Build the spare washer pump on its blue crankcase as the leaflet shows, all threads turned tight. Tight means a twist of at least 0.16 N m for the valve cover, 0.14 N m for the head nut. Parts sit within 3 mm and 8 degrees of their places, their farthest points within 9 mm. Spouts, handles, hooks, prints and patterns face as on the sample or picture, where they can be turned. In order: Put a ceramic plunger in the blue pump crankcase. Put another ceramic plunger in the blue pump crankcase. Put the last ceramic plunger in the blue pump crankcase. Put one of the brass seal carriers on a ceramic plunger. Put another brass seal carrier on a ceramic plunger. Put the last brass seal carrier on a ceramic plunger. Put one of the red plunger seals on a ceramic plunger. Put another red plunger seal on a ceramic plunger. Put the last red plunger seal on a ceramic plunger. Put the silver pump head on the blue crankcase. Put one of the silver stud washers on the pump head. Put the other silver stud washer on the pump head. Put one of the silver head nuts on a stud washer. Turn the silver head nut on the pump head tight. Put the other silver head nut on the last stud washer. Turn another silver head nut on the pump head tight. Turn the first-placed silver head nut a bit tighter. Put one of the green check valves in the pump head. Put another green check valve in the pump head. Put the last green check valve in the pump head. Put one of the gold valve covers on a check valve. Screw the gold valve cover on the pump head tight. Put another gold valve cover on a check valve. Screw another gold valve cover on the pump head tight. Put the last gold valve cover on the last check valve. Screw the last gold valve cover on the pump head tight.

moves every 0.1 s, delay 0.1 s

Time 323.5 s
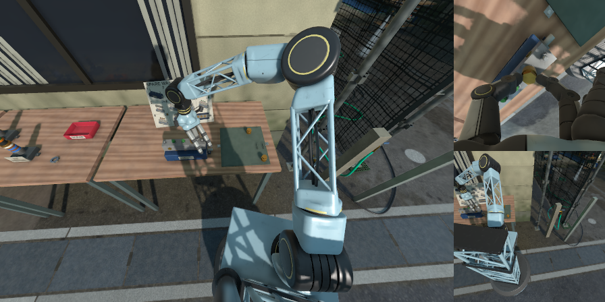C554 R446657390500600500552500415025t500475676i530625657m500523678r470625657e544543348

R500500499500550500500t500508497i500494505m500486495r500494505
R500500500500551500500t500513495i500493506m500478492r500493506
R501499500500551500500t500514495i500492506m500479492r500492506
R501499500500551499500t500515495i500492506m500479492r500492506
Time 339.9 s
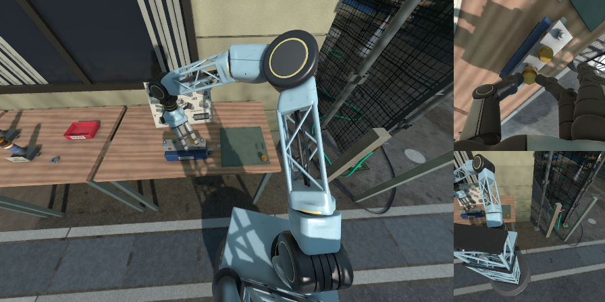C554 R433652389500600500567500426021t500477675i530599675m500521678r470595676e535545349

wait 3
R500504500
R500507501
R500509501
R500508500
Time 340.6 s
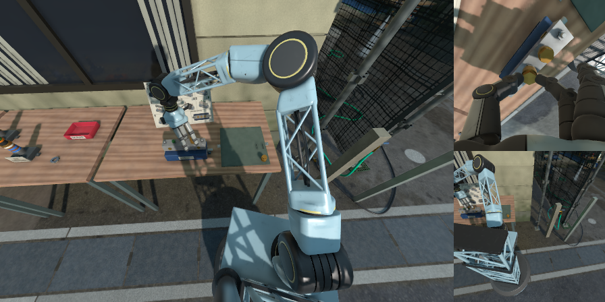C554 R433654389500600500567500426021t500477675i530599675m500521678r470595676e534546349

R500507499
R500506500
R501505500
R501504500
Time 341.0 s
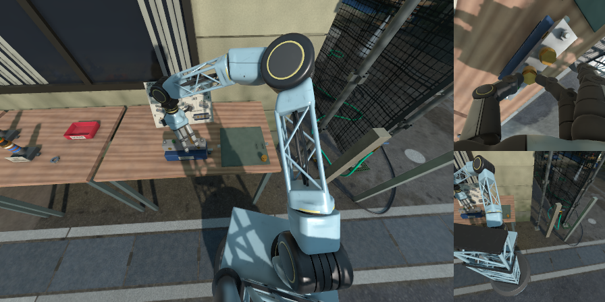C554 R433657390500600500567500425021t500477675i530599675m500521678r470595676e534547350

hold
R501501501
hold
hold
R501501501500519499500
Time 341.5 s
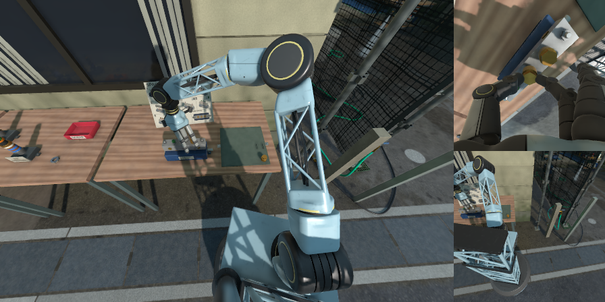C554 R433657389500600500567500425021t500478675i530599675m500522678r470595676e534547350

R501501500500537499500
R501501500500548499500
R501501500500550500500
R501501500500551500500
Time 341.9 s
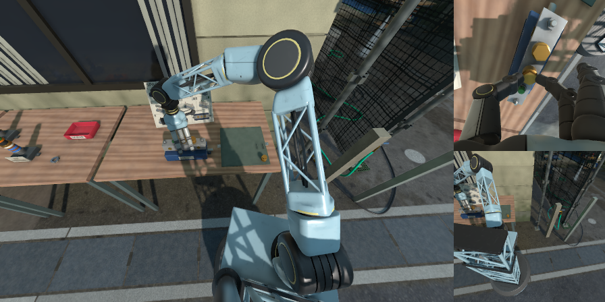C554 R433658389500600500523500403021t500478675i530599675m500522678r470595676e529542345

R501501500500551499500
R501501500500551499500
R500501500500551499500
R501501500500551500500
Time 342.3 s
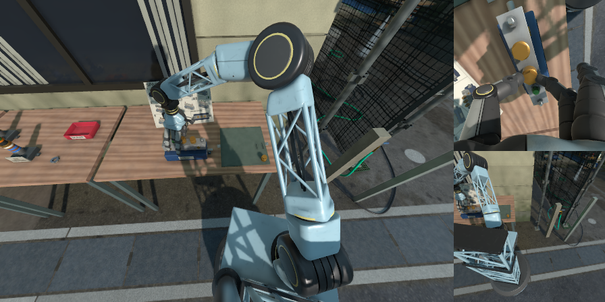C554 R433657389500600500454500411021t500478675i530599675m500522678r470595676e523537338

R500501500500550500500e487493487
R500501500500550500500
R500501501500550499500
R500501501500550499500
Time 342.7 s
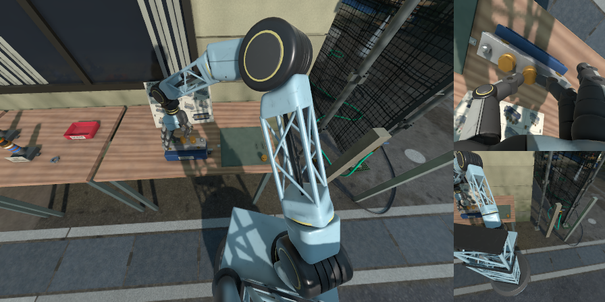C554 R433657389500600500407500463021t500478675i530599675m500522678r470595676e517534333

R500501501500550499500
R500501501501551500500
R500501501501551500500
R500501501500550500500
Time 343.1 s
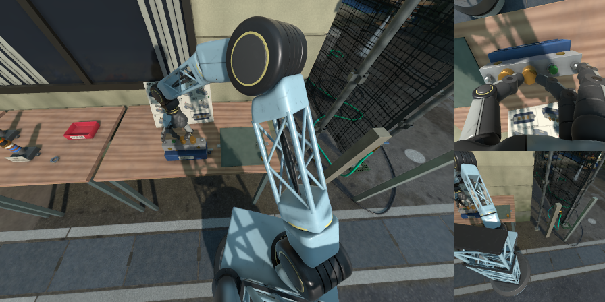C554 R433657389500600500405500532021t500477675i530599675m500521678r470595676e511531327

R500501501500550500500
R500501501500550499500
R500501501500550499500
R500501501500550500500
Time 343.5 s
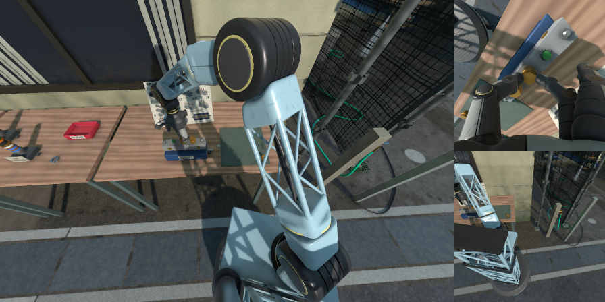C554 R433657389500600500449500586021t500477675i530599675m500521678r470595676e505530322

R500501501501551500500
R500501501501551499500
R500501501500550499500
R500501501500550500500
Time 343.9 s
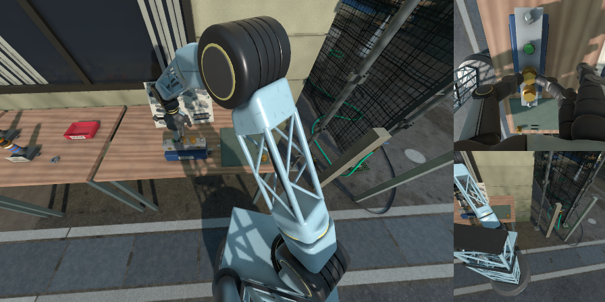C554 R433657389500600500517500599021t500476675i530599675m500521678r470595676e500529317

R500501501501550500500
R500501501501550499500
R500501501500550499500
R500501501500551500500
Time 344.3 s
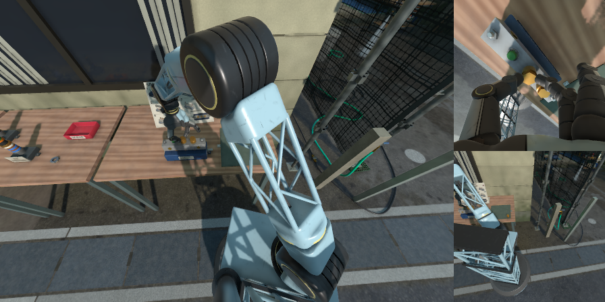C554 R433657389500600500577500564021t500476675i530599675m500521678r470595676e494530312

R500500501501551500500
R500501501501547499500t500511497m500484495
R500501502500534499500t500503499m500495499
R500501502500519500500t500499500m500500499
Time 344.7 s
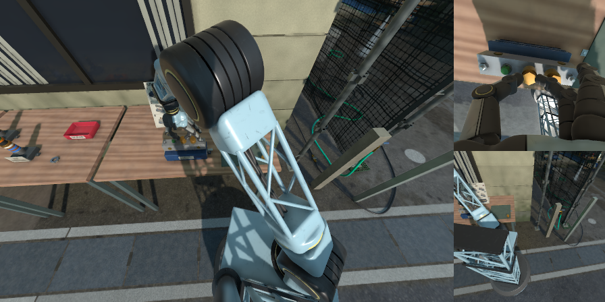C554 R433657389500600500600500498022t500476675i530599675m500521678r470595676e489530307

R501501502500508500500m500500499
Rt500499500
Rt500499500m500501500
R500500500t500497500m500503500
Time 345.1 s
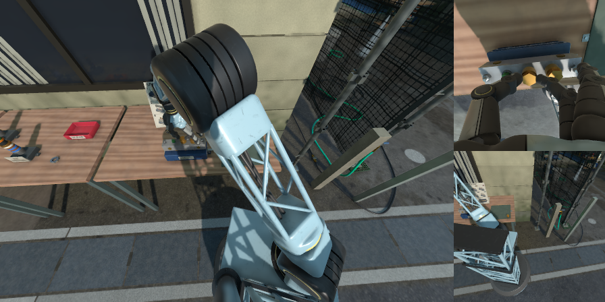C554 R433657390500600500600500490025t500474675i530599675m500523678r470595676e488531307

Rt500495500m500504500
Rm500503500
R501499499500492500500t500498500i500511493m500503500r500513493
R501497499500474500500i500514491r500517491
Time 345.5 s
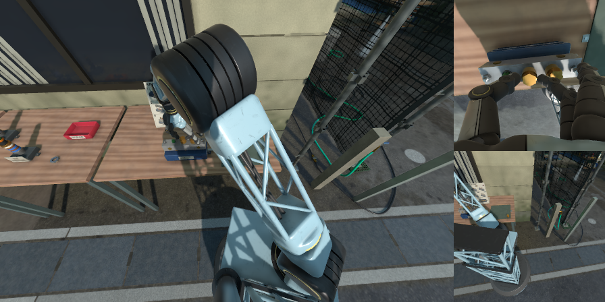C554 R433657389500600500600500494033t500470675i530601674m500527678r470597675e488530307

R501495499500458500500i500515490r500517490
R500495499500451501500i500513491r500514491
R500496500500450501500i500511492r500512491
R500497500500449500500i500508494r500509493
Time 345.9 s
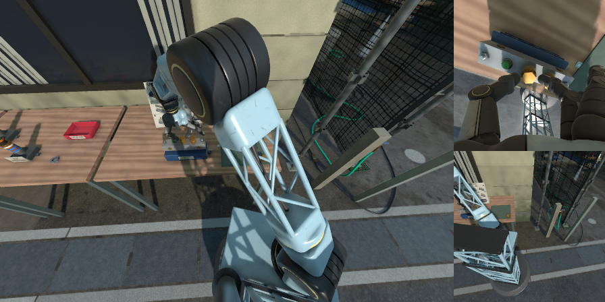C554 R433656389500600500584500554034t500470675i530620661m500528678r470618663e494529310

R500498500500449500500i500504496r500506495
R500500500499450500500
R501500500499450501500i500502498r500502498
R500500500499450501500
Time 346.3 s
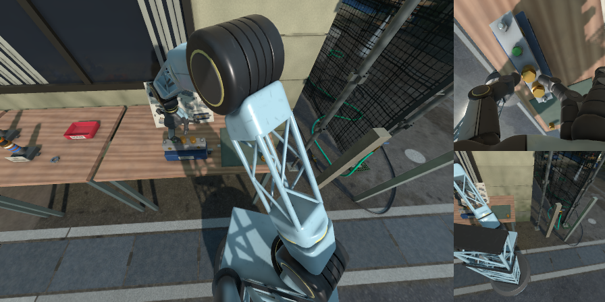C554 R433656389500600500528500596034t500470675i530624658m500528678r470624658e500529316

R500499500500449501500
R500499500500449500500
R500500500500450500500
R500500499500450500500
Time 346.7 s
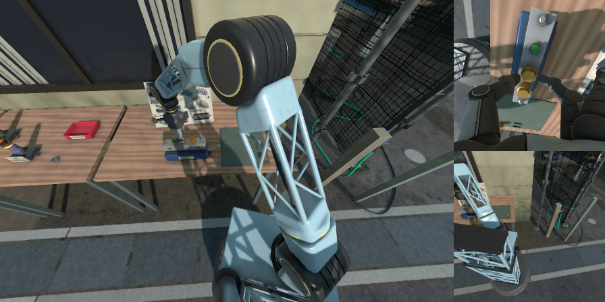C554 R432655389500600501450500587034t500470675i530624657m500528678r470625657e506529321

R501500499499450501500
R501500500499450501500
R501500501500450500500
R500500499500450500500
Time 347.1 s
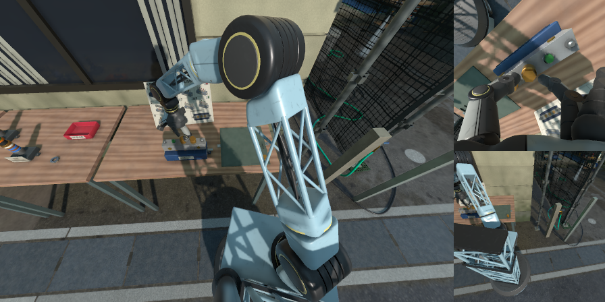C554 R433655389500600500409500542034t500470675i530624657m500528678r470625657e511531326

R500500499500450500500
R501500500500450501500
R500500500500449501500
R500499499499449500500
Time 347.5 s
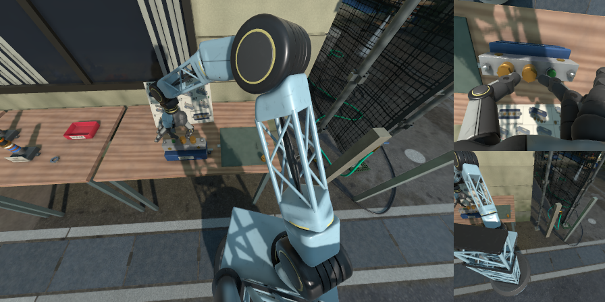C554 R433655389500600501404500472034t500470675i530624657m500528678r470625657e517533331

R500500500499450500500
R500500500500450500500
R501500500500450501500
R501501499500450500500
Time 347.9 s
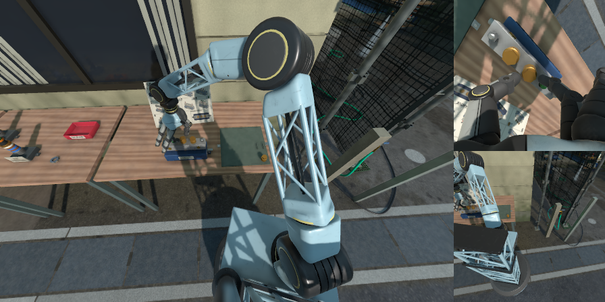C554 R433655389500600500445500416034t500470675i530625657m500528678r470625657e523536338

R501503500500450500500
R499504499500449501500
R500504500500449501500
R501503500500450500500t500503500m500497500
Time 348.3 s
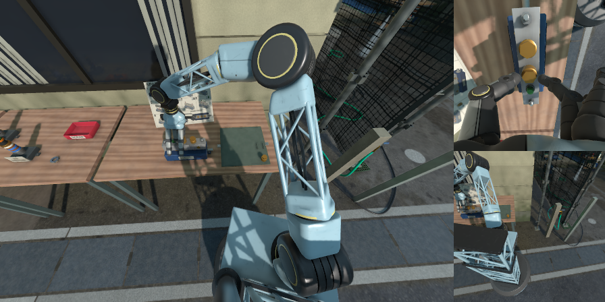C554 R433657389500600500514500401034t500470675i530625657m500528678r470625657e529541344

R500501500500452500500t500504500m500496500
R500500500500459500500m500496500
R501500500500474500500t500504500m500496500
R501500500500497500500t500504500m500496500
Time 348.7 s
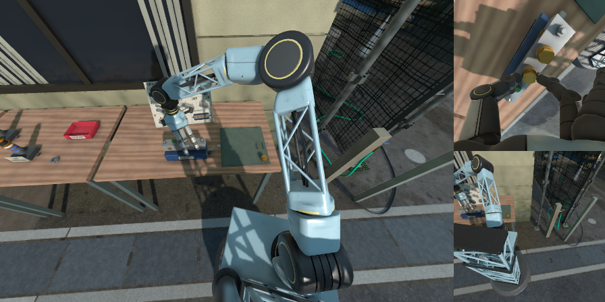C554 R433657389500600500564500424027t500474675i530625657m500524678r470625657e533546349

R500500499500523500500t500504500m500496500e496495496
R500500499500541500500t500503499i500498501m500493498r500498501
R499500500500549500500t500509497i500493506m500485494r500493506
R500500500500550500500t500514495i500493506m500478491r500493506
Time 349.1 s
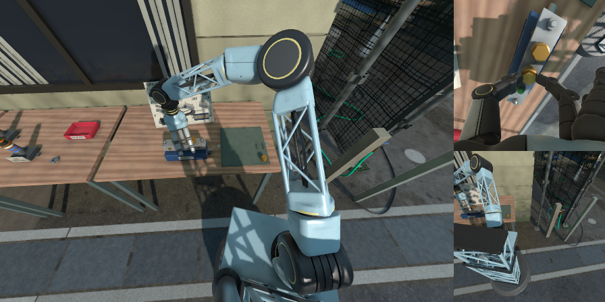C554 R433658389500600500524500403023t500476675i530622659m500521678r470622659e530543346

R500500500500550500500i500492506r500492506
R500500500500550500500t500515495i500492506m500478491r500492506
R500499500500551499500i500492506r500492506
R500499500500551499500i500492505r500492505
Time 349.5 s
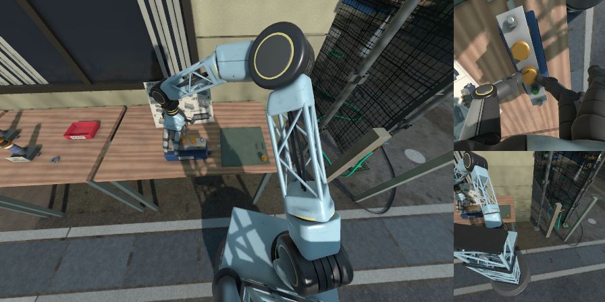C554 R433658389500600500455500411021t500477675i530612667m500521677r470612666e524538339

R500500500500550500500t500514495i500492505r500492505
R500500500500550500500i500492505r500492505
R500500500500550500500i500492505r500492505
R500500500500550499500i500491504r500491504
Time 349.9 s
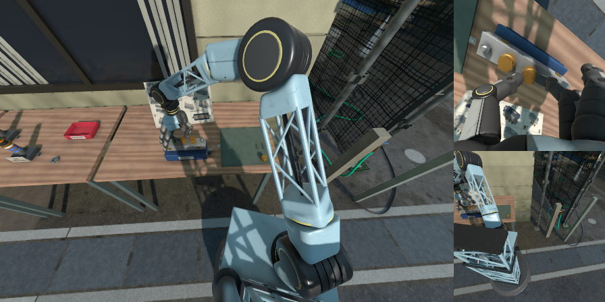C554 R433658389500600500405500470021t500477675i530601673m500521677r470601673e518534333

R500500500500550500500
R500500501500550500500i500496502r500495502
R500500501500550500500
R500500501500550499500
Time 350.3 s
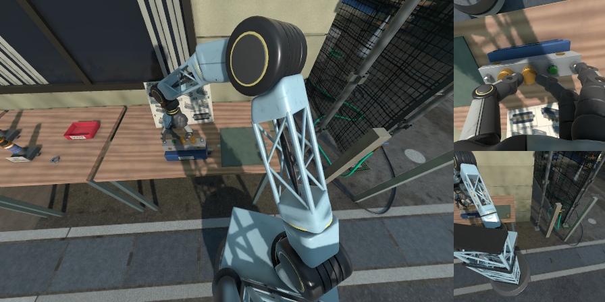C554 R433658389500600500408500539021t500477675i530596676m500521677r470595676e512532328

R500500501501550499500
R500500501501550500500
R500500500501550500500
R500500501500550500500
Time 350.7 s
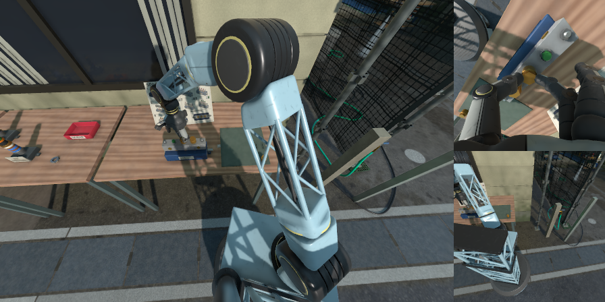C554 R433658389500600500447500585021t500476675i530596676m500521677r470595676e506530322

R500500501500550500500
R500500501500550500500
R501500501500551499500
R501500500500551499500
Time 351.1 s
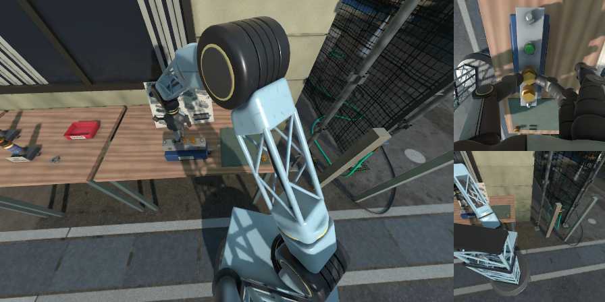C554 R433658389500600499524501597021t500476675i530596676m500520677r470595676e500530317

R500500500501550499500
R501500500501550500500
R501500501501550500500
R501500501500550499500
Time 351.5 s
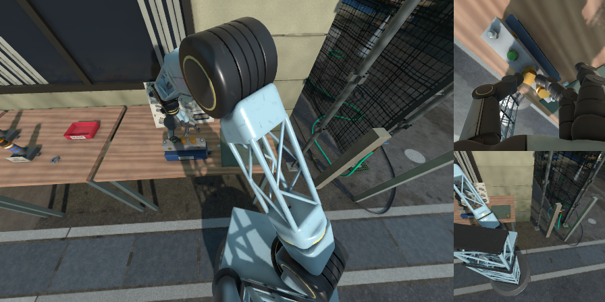C554 R433658389499600500576500565021t500476675i530596676m500521677r470595676e495529312

R500500501500550499500
R500500501500550499500
R501500500501542500500t500508498i500499500m500489497
R500500501501528499500t500499500i500501500m500499500
